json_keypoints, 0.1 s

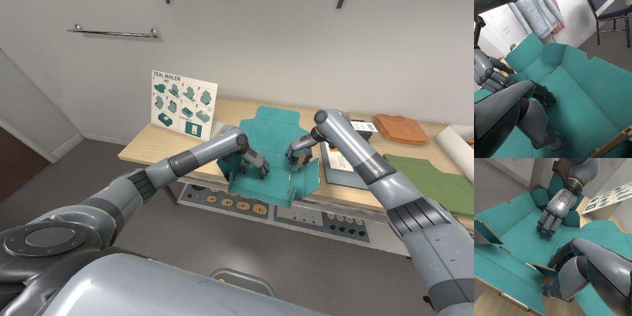R 619 -138 871, -12 -17 -98, 7 98 -18, 32, tips 17 20 124, 25 68 125, 6 69 125, -15 69 121. L 546 45 818, 1 0 -100, 3 100 0, 67, tips 17 -5 124, 27 -88 125, 6 -88 124, -16 -89 121. Base. Camera 121 18 1409, 64 16 -75, 24 -97 0
{"right": {"points": [632.8, -116.8, 987.9, 616.7, -163.1, 875.3, 620.6, -111.9, 865.8], "thumb": [17.0, 19.8, 124.1], "index": [25.4, 68.1, 124.6], "middle": [5.6, 68.7, 124.6], "ring": [-14.6, 69.1, 121.3]}, "left": {"points": [545.2, 45.5, 938.5, 547.5, 88.5, 818.3, 545.0, 1.8, 818.6], "thumb": [16.6, -4.8, 123.7], "index": [27.3, -87.8, 124.8], "middle": [5.6, -88.4, 124.0], "ring": [-16.4, -89.3, 120.7]}, "base": [0.0, 0.0, 0.000]}

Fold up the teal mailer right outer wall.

{"right": {"points": [635.0, -116.1, 984.4, 619.5, -154.6, 870.2, 622.2, -118.1, 863.6], "thumb": [17.0, 25.8, 123.1], "index": [25.1, 68.4, 124.6], "middle": [5.6, 68.3, 124.9], "ring": [-15.0, 69.0, 121.3]}, "left": {"points": [545.1, 46.9, 923.4, 546.4, 90.6, 803.7, 543.9, 4.9, 803.1], "thumb": [16.5, -6.3, 123.8], "index": [27.3, -87.9, 125.4], "middle": [5.6, -87.7, 124.2], "ring": [-16.8, -89.1, 120.7]}, "base": [0.0, 0.0, 0.001]}
